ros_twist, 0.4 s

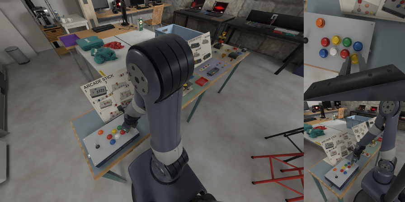R 352 86 86, 26 20 -95, 60 -80 0, 23. Camera 7 114 711, 55 -33 -77, -51 -86 0

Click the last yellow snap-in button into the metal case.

twist: {linear: {x: 0.000, y: -0.001, z: -0.022}, angular: {x: 0.00, y: 0.00, z: 0.00}}
gripper: {position: 0.015}
